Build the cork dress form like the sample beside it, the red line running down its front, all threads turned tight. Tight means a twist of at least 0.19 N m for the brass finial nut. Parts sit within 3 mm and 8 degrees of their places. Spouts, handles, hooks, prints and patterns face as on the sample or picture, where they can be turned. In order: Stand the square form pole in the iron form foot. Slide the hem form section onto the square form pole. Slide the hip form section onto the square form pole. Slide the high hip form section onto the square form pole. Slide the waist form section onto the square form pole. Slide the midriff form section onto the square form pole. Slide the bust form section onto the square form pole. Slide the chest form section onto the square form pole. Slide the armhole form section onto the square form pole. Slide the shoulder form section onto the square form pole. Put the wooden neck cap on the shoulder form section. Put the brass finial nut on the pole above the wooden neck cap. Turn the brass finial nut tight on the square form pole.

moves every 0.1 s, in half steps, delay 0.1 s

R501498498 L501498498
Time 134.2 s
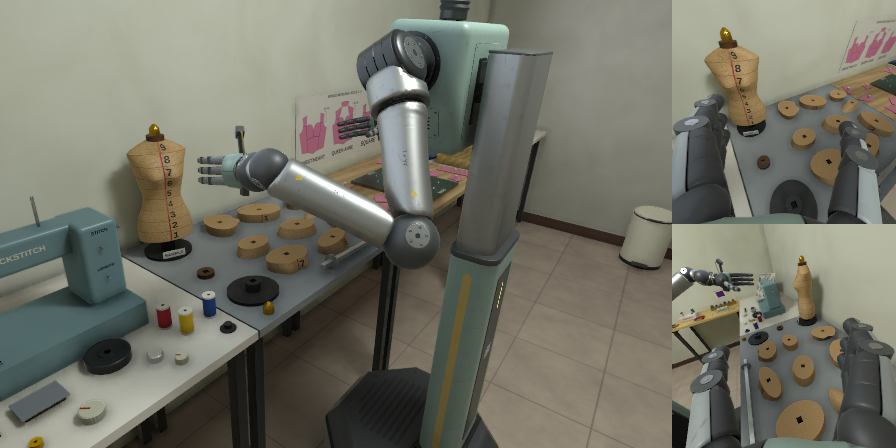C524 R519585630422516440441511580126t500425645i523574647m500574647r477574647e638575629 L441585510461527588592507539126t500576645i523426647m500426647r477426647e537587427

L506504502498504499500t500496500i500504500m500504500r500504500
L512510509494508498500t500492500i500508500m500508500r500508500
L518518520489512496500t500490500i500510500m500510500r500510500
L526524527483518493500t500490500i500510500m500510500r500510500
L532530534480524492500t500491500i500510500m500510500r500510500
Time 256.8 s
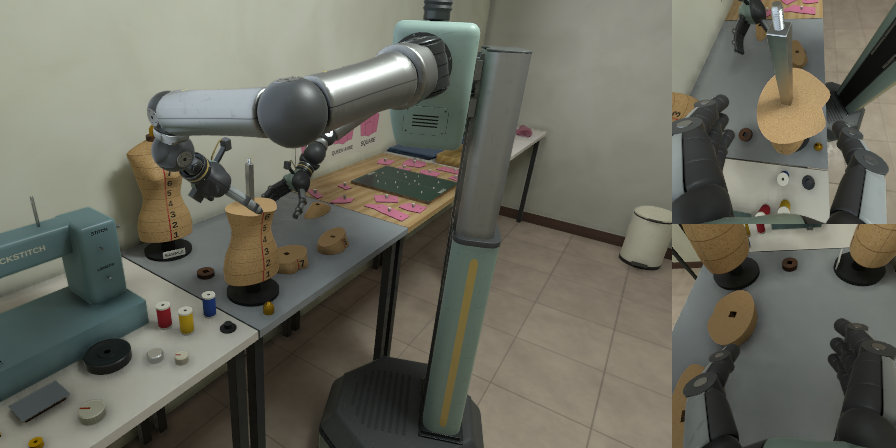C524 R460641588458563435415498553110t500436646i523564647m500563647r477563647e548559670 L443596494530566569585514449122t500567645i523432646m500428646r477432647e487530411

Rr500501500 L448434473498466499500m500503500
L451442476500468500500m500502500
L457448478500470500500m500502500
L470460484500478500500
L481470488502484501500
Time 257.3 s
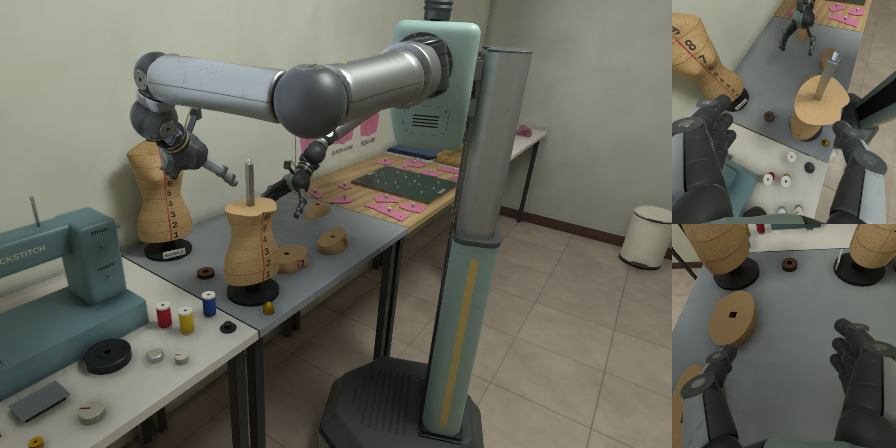C524 R460641588457563435415498553113t500434645i523564647m500564647r477564647e548559670 L429579487509566574596513476117t500568645i523433646m500433647r477433646e493525406

L491484494
L498494499499498502500
hold
hold
hold
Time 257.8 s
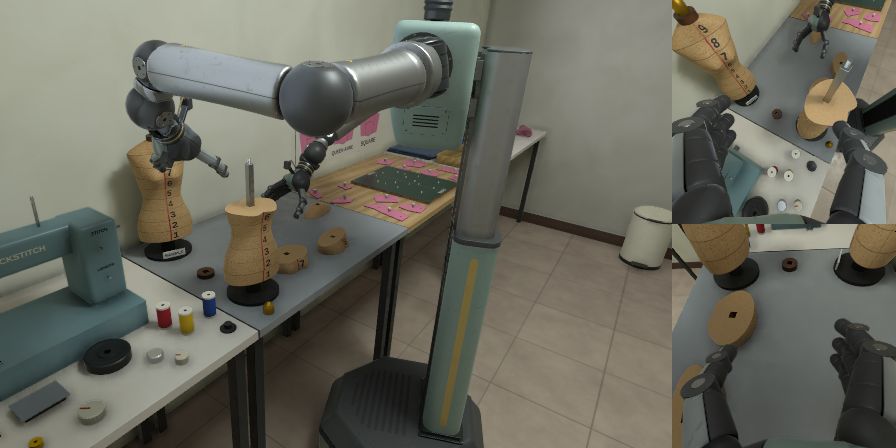C524 R460641588457563435415498553113t500434645i523564647m500564647r477564647e548559670 L425575485503566575598514484116t500568645i523433646m500434647r477433646e495525405

hold
L504500501
R504498501 L506500502
hold
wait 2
B498502497
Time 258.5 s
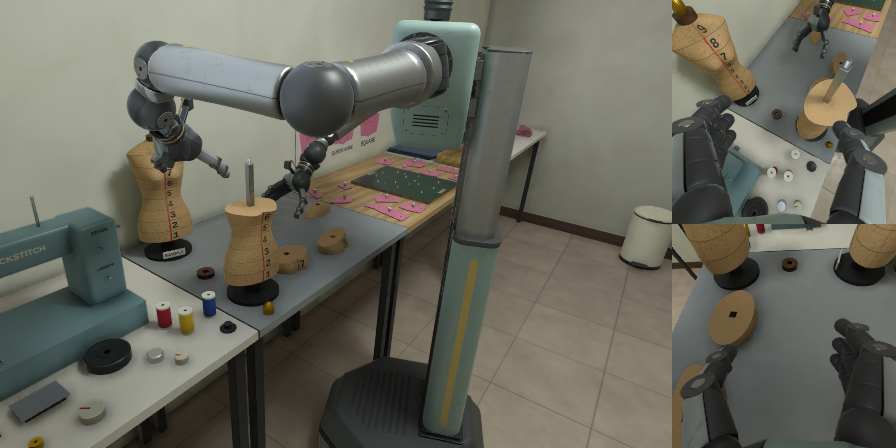C524 R461641588457563435415498553113t500434645i523564647m500564647r477564647e548558670 L426575485503566575598514483116t500568645i523433646m500434647r477433646e495525405

B491509489
B482519478
R506496496 B473529468
B466537459
B462542453
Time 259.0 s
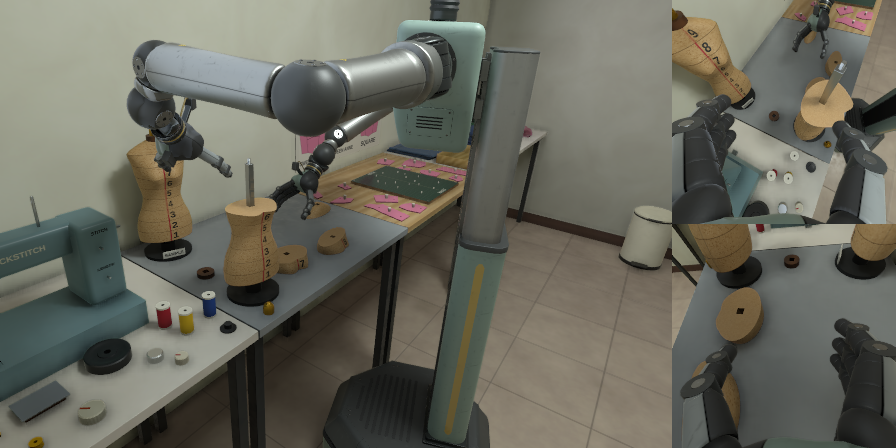C524 R469641587454563437419498558113t500434645i523564647m500565647r477564647e562558663 L428575487508566574596514477116t500568645i523433646m500434647r477433646e493524401

B460545449
B460545448
B461544450
B465539456
B471532463
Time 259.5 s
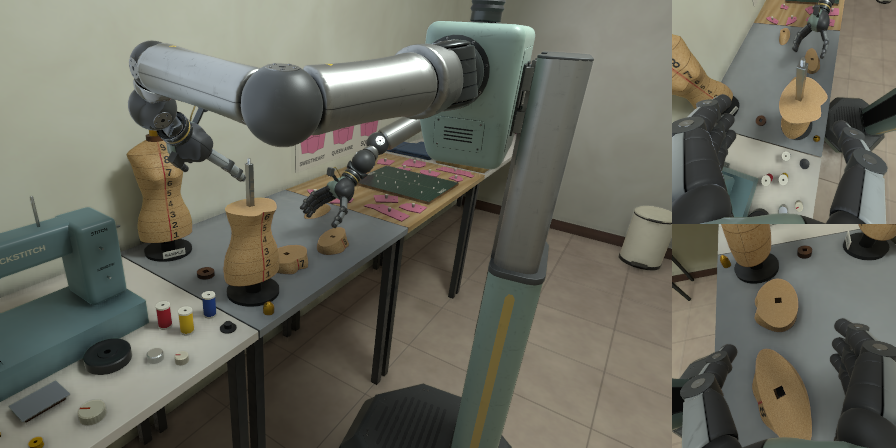C524 R496641575443563448431498573113t500434645i523564647m500565647r477564647e601559633 L437575484522566572590514460116t500568645i523433646m500434647r477433646e484525389

B479523473
B487514483
hold
hold
hold
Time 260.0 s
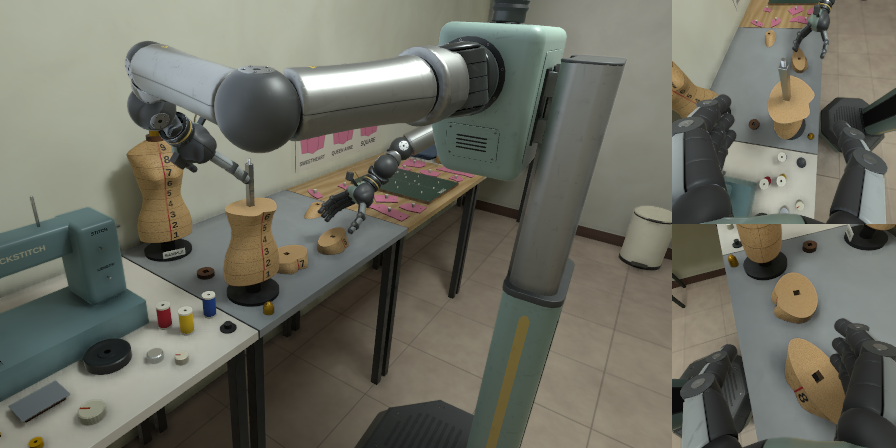C524 R507641568438563453438497578113t500434645i523564647m500565647r477564647e617559617 L440575483528566570586514452116t500568645i523433646m500434647r477433646e478525385

hold
hold
hold
hold
hold
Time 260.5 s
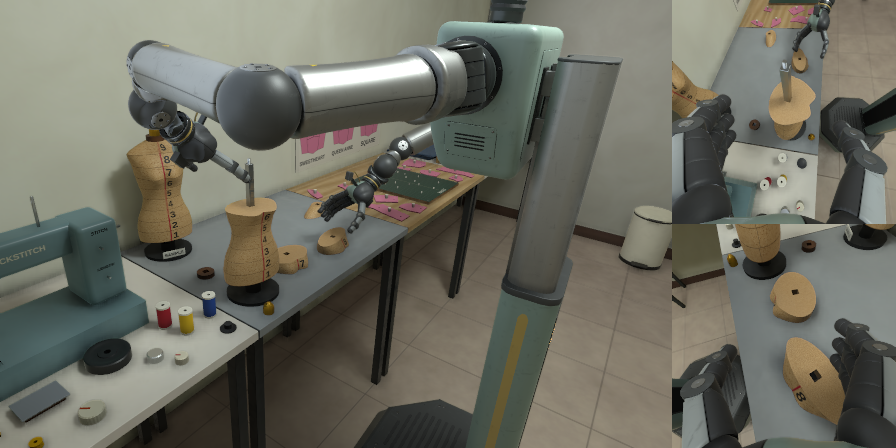C524 R507641569438563453438498578113t500434645i523564647m500565647r477564647e617558617 L440575483528566570587514452116t500568645i523433646m500434647r477433646e479525384

hold
hold
R490502494500496500500
R474504485502492501500
R457510478502490501500
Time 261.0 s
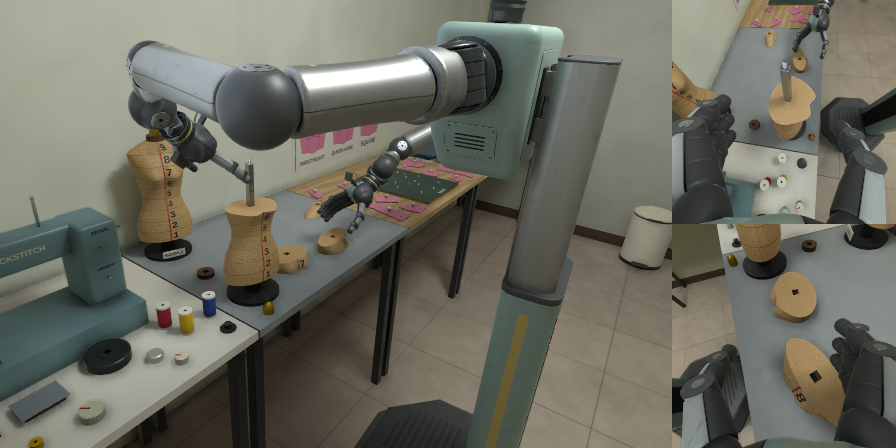C524 R506641568439563452437498578113t500434645i523564647m500565647r477564647e616559617 L440575484528566570587514452116t500568645i523433646m500434647r477433646e479525385

R444512473502486501500
R433514469502482501500
R426516464502480501500
R423518461502480501500
R425518461502480501500e391510465
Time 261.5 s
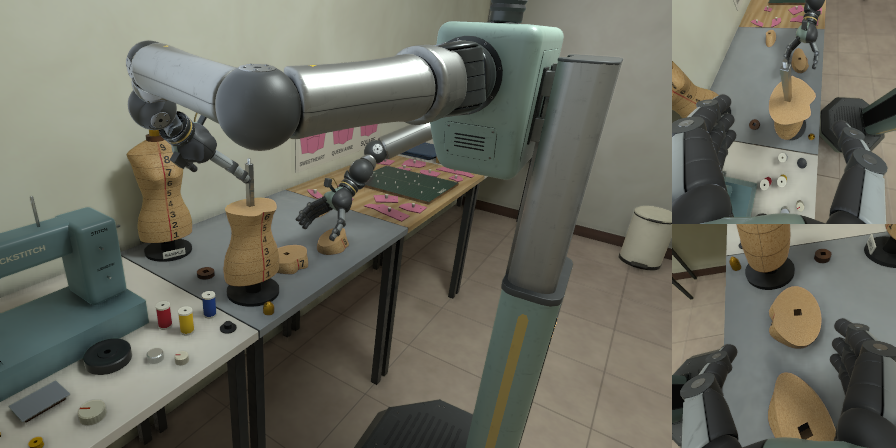C524 R490645561446563445426496568113t500434645i523564647m500565647r477564647e596566613 L440575484528566570587514452116t500568645i523433646m500434647r477433646e479525385

R434516465503484499500
R444510473502486501500
R461508480502490501500
R471506486502492501500
R488502493
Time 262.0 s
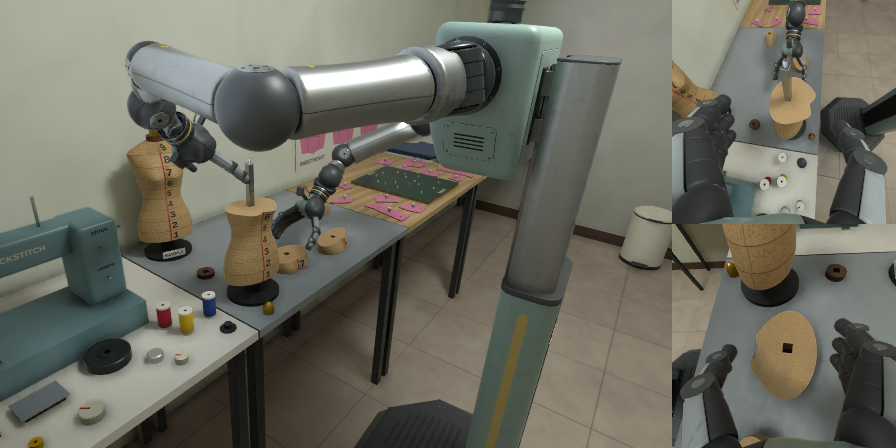C524 R472649552455564438417495556113t500434645i523564647m500565647r477564647e573567603 L440575483528566570587514452116t500568645i523433646m500434647r477433646e479525384

R498498499
hold
hold
R499512493
R494526487
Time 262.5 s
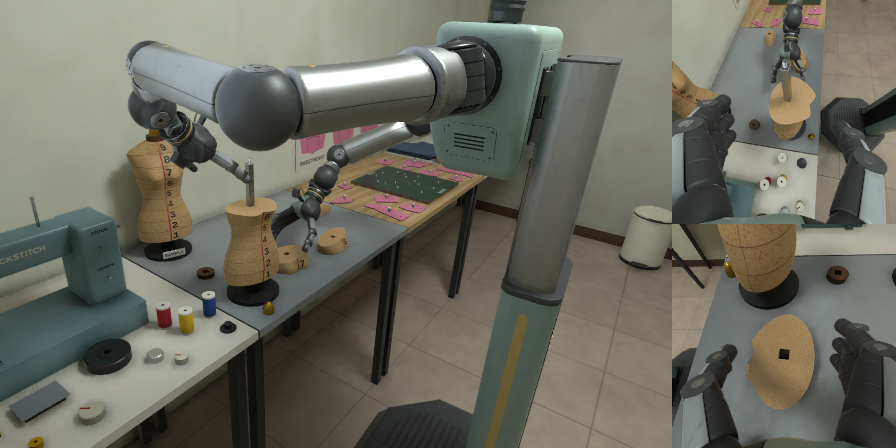C524 R470650551456564437416495554113t500434645i523564647m500565647r477564647e570567602 L440575483528566570587514452116t500568645i523433646m500434647r477433646e479525384

R494538487
R498542495
R503536499
R504524501
R502510501
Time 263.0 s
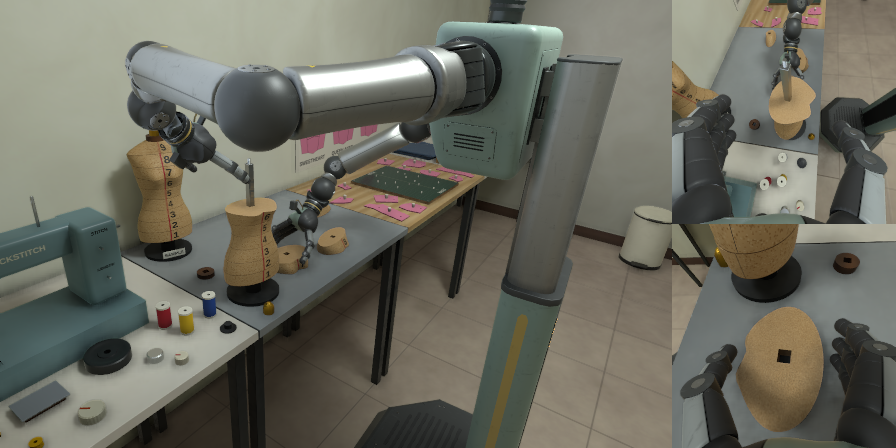C524 R469659549456564437416495554113t500434645i523564647m500565647r477564647e566571595 L440575483528566570587514452116t500568645i523433646m500434647r477433646e479525384

hold
R503498499
hold
Rt500502500i500499500m500499500r500499500
Rt500505500i500496500m500496500r500495500
Rt500509500i500493500m500492500r500492500
Rt500510500i500490500m500490500r500490500
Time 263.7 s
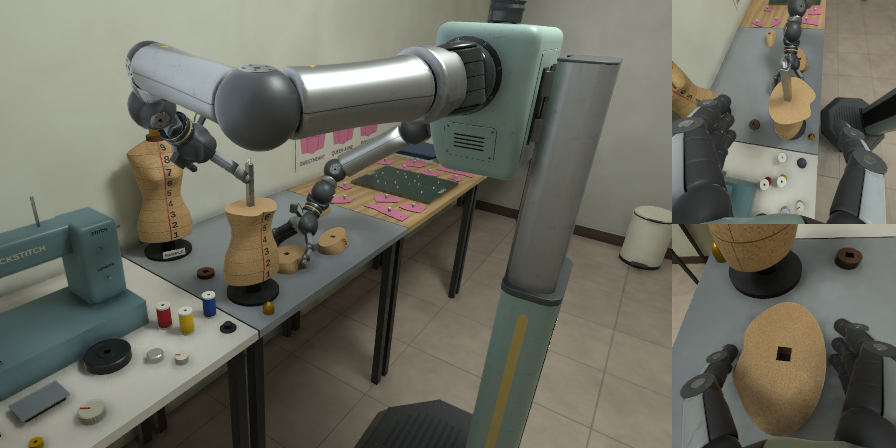C524 R469661549456564437416495554110t500436645i523563647m500563647r477563647e565572594 L440575483528566570587514452116t500568645i523433646m500434647r477433646e479525384

Rt500508500i500489500m500489500r500489500
Rt500507500i500489500m500489500r500489500
Rt500498501i500501500m500499500r500499500
Rt500507502i500499501m500497501r500498501
Rt500518502i500495501m500493501r500494501
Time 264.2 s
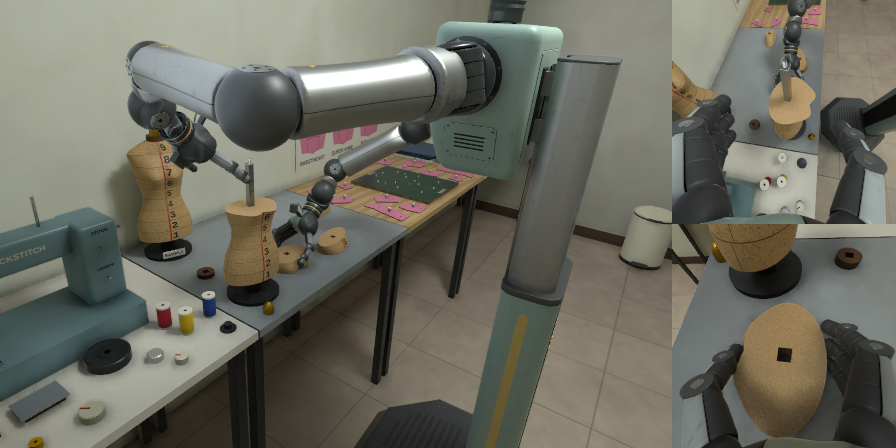C524 R469661549456564437416495554093t500442645i523550647m500553647r477551647e565572594 L440575483528566570587514452116t500568645i523433646m500434647r477433646e479525384

Rt500521500i500492500m500490500r500491500
R502496501t500521499i500489499m500484500r500485500
R502484501t500521498i500491499m500482499r500483499
R502468501t500521498m500480499r500481499
R502452501m500481500e507478525
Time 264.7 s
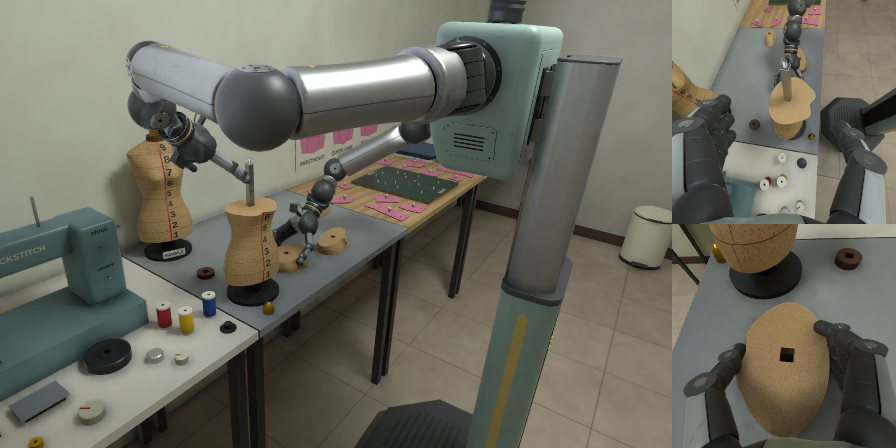C524 R469660549456564437416495554090t500447646i523540647m500555647r477553647e566572595 L440575483528566570587514452116t500568645i523433646m500434647r477433646e479525384

R503440503502500501500r500483500
R502420505502502501500
R499406508503506499500
R496400511503506499500
R493396512503506499500e505454530
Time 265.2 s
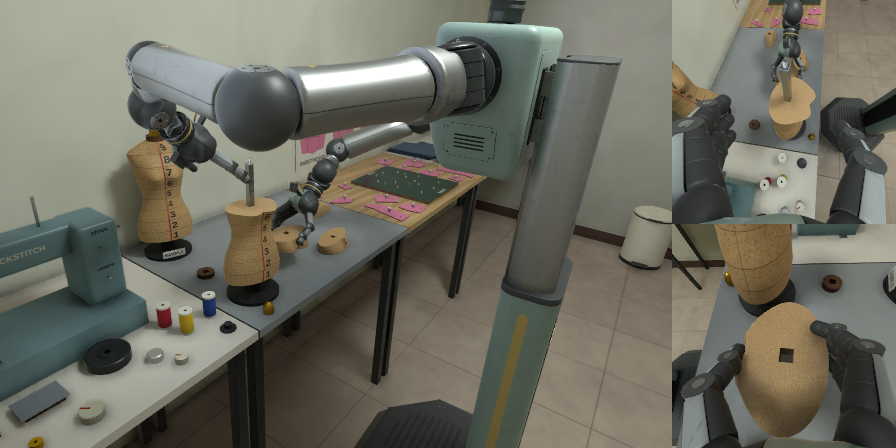C524 R468642550454565440418494556090t500446645i523538647m500554646r477552647e571565604 L440575483528566570587514452116t500568645i523433646m500434647r477433646e479525384

R491396512503506497500e498450527
R487394510503506497500e494454521
R486396507501504498500e488458514
R483396506501504498500e483456510
R481396505503502499500e475452507
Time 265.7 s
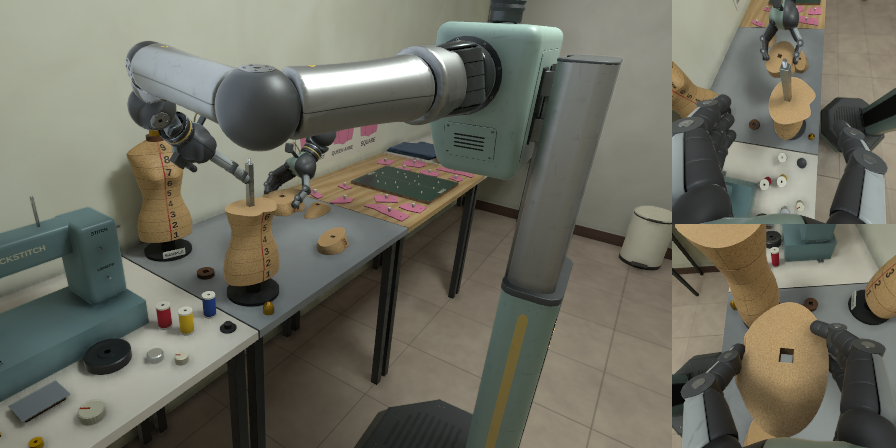C524 R465614552452568444421494561090t500446645i523538647m500554646r477552647e572553611 L440575483528566570587514452116t500568645i523433646m500434647r477433646e479525384

R478396500e471450503
R477400497e466446499
R474402494502498501500e462448493
R473404481e458456486
R474408464500498500500e454456480
